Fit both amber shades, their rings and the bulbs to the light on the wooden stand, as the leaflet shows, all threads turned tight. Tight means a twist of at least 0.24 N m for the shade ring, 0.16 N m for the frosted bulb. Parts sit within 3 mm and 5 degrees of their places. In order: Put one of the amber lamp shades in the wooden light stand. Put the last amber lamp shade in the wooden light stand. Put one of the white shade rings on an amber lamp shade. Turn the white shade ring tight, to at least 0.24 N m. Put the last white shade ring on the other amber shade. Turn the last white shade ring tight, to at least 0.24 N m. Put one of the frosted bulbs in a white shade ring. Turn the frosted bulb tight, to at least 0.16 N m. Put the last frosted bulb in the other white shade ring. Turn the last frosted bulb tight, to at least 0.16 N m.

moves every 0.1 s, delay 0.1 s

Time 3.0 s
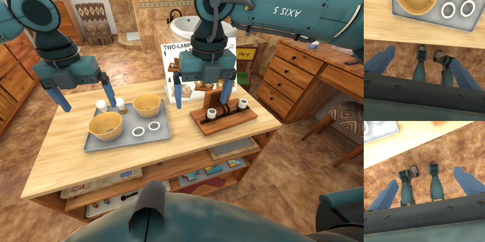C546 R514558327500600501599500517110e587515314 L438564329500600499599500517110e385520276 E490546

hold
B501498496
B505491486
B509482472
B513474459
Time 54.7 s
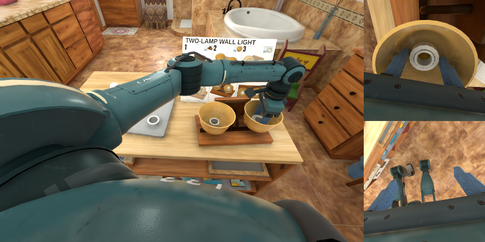C549 R584556266500600501580500440110e625516205 L576608347500600500517500599062e502547334 E538549

hold
L500500500500502500487
L500500500500506500500
L500500500500525500500
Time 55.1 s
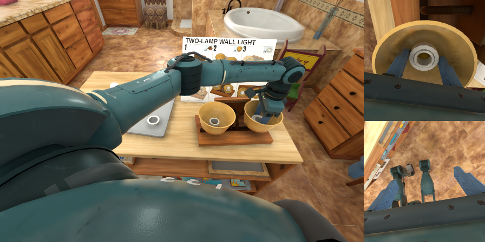C549 R584556266500600501580500440110e625516205 L576608347500600500524500597053e502547334 E538549

L500500500500544500500e500496501
L500500500500555500500
L500500500500557500495
L500500500501557500500
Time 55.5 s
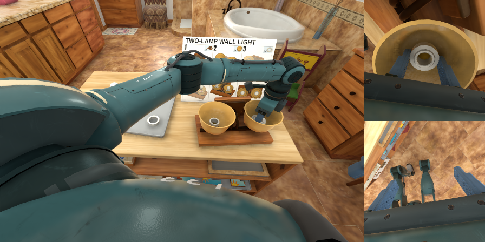C549 R584556266500600501580500440110e625516205 L576608347500600500579500561053e502547334 E538549

L500500500501557500500e500496501
L500500500500557500500
L500500500500557500500
L500500500500557500500
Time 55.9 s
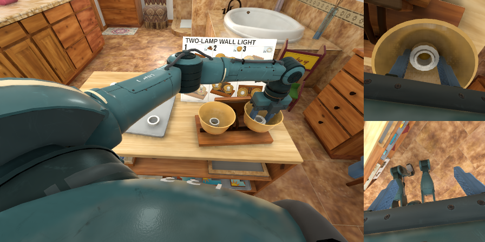C549 R584556266500600501580500440110e625516205 L576608347500600500599500485053e502546334 E538549

L500500500500557500500e501498500
L500500500501557500500
L500500500501557500500
L500500500501557501500
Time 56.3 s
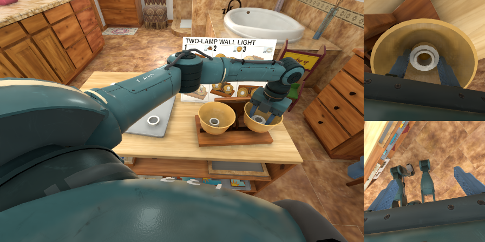C549 R584556266500600501580500440110e625516205 L576608347500600500548500412053e502546334 E538549

L500500500501557501500e501495500
L500500500501557501500
L500500500501558500500
L500500500501558500500
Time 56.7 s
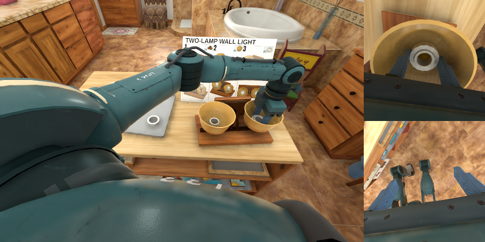C549 R584556266500600501580500440110e625516205 L576608347500600500478500402053e502544334 E538549

L500500500501557500500
L500500500501557500500e500498500
L500500500501557500500
L500500500501557500500
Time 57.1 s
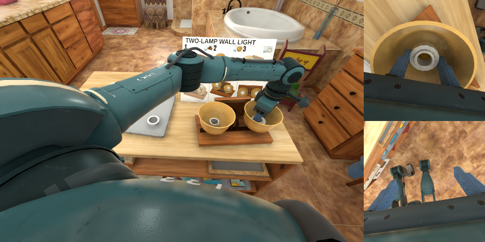C549 R584557266500600501580500440110e625516205 L576608347500600500414500449053e503545334 E538549

L500500500500557500500e499496501
L500500500500557500500
L500500500500557500500
L500500500500557500500
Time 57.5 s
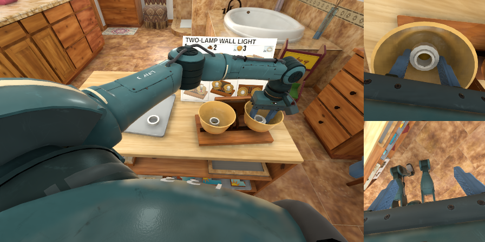C549 R584555266500600501580500440110e625516205 L576608347500600500407500538053e503543334 E538549

L500500500500557500500
L500500500500557500500e500498500
L500500500500553500510
L500500500500533500500
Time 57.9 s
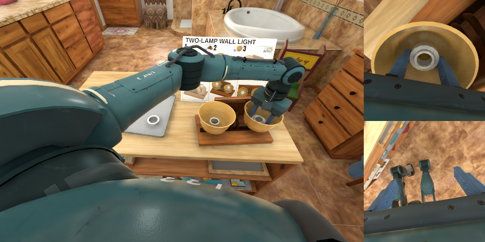C549 R584556266500600501580500440110e625516205 L576608347500600500454500589053e503543334 E538549

L500500500500508500500
L500500500500478500500
L500500500500456500500
L500500500500445500500e500498500
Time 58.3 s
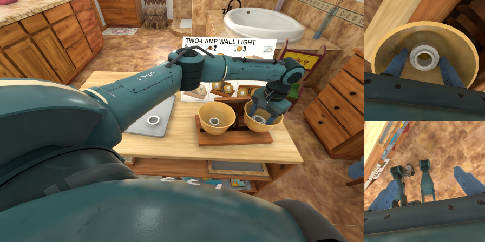C549 R584556266500600501580500440110e625516205 L576608347500600500436500577063e503544334 E538549

L500500500500443500500
L500500500500443500500
L500501500500444500500
L500500500500443500500e499499500
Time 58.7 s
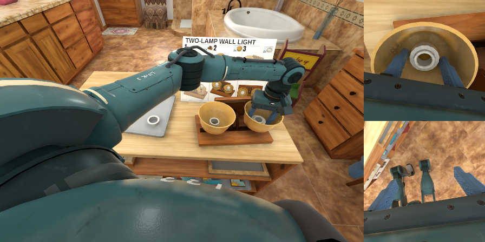C549 R584556266500600501580500440110e625516205 L576608347500600500400500507063e503544334 E538549

L500500500500443499500
L500499500500443499500
L500500500500443500500
L500500500499443500500e501501499
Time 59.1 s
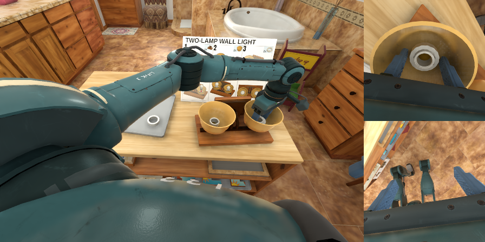C549 R584556266500600501580500440110e625516205 L576608347500600500427500432063e502544334 E538549

L500500500500443500500
L500500500500443500500
L500501500500443500500e500500500
L500500500500443500500
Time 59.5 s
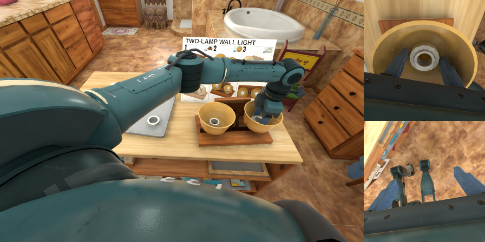C549 R584556266500600500580500440110e625516205 L576608347500600500500500400063e503545334 E538549

L500499500500443499500
L500499500500443499500
L499500500499443500500e500500500
L500501500499444500500
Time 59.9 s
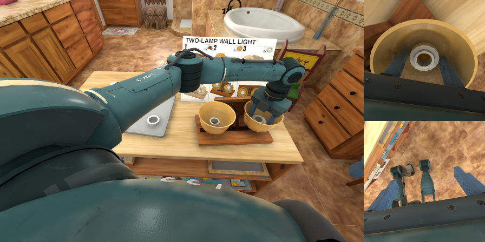C549 R584556266500600501580500440110e625516205 L576608347500600500573500432063e502545334 E538549

L500500500500443500500
L500500500500443500500
L500500500500443500500e499499500
L500500500500444499500
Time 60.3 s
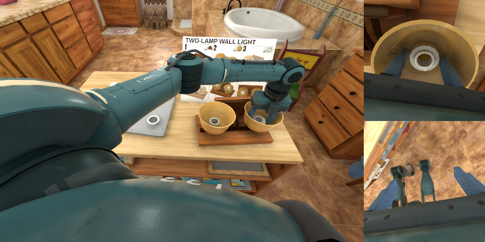C549 R584556266500600501580500440110e625516205 L576608347500600500600500507063e503546334 E538549

L500500500500443499500
L500500500500443500500
L500500500500443500500
L500500500500443500500e500499500
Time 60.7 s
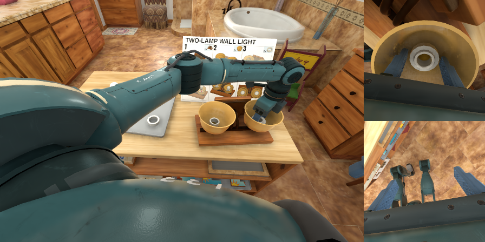C549 R584556266500600501580500440110e625516205 L576608347500600500556500583063e502547334 E538549

L500500500500447499500
L500500500500466499500
L500500500500487500500
hold
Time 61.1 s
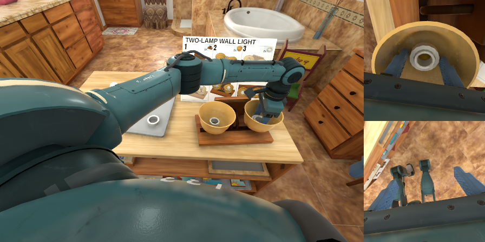C549 R584556266500600501580500440110e625516205 L576608347500600500518500598063e502547334 E538549

L501500500500500500500
L500500500500500500487
L500500500500501500500
L500500500500506500500
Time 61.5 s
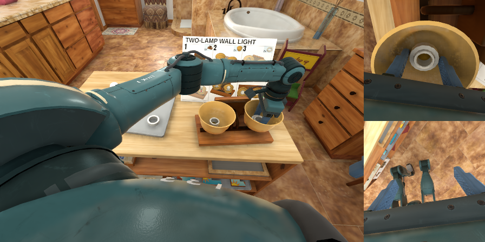C549 R584556266500600501580500440110e625516205 L576608347500600500519500598053e502547334 E538549

L500500500500524500500
L500500500500544500500
L500500500500555500496
L500500500500557500500e500495501
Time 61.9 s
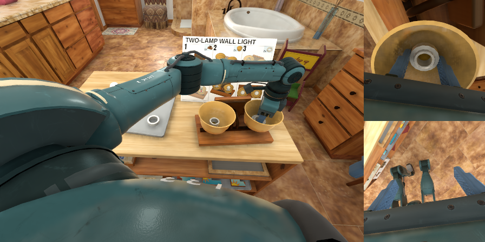C549 R584556266500600501580500440110e625516205 L576608347500600500573500569053e502547334 E538549

L500500500500557500500
L500500500500557500500
L500500500500557500500
L500500500501557500500
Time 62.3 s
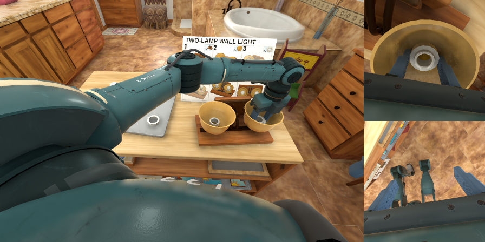C549 R584556266500600501580500440110e625516205 L576608347500600500600500504053e502546334 E538549

L500500500501557500500e501497500
L500500500500557501500
L500500500500557501500
L500500500501557500500
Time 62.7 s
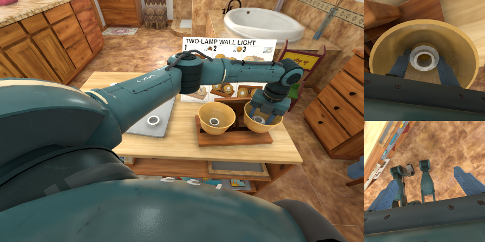C549 R584557266500600500580500440110e625517205 L576609347500600500564500423053e502546334 E538549

L500500500501557500500e500498501
L500500500501557501500
L500500500501557501500
L500500500501557501500e500496500
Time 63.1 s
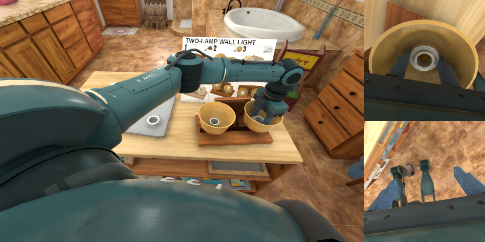C549 R584556266500600501580500440110e625516205 L576609347500600500498500400053e502546334 E538549

L500500500501557500500
L500500500501557500500
L500500500501557500500
L500500500501557500500e500497500
